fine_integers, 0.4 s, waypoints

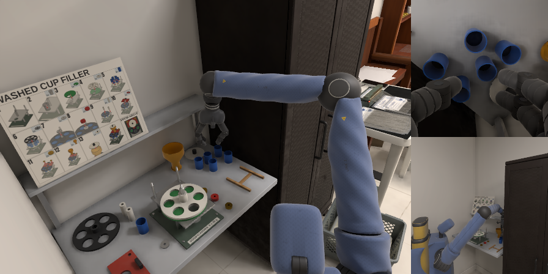R 798 4 138, 12 8 -99, 26 96 11, 44, tips 0 -34 177, 15 32 178, -15 32 178. Base. Camera -241 216 838, 83 -15 -54, -24 -97 -10
79847,432,13811,4062,29977,1483,4356,0,-3387,17659,1517,3207,17819,-1517,3232,17824,0,0,0

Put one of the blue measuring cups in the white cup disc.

85280,-3559,10089,5090,30097,-1,4346,0,-3398,17656,1517,3217,17813,-1517,3242,17817,-2,-4,-4
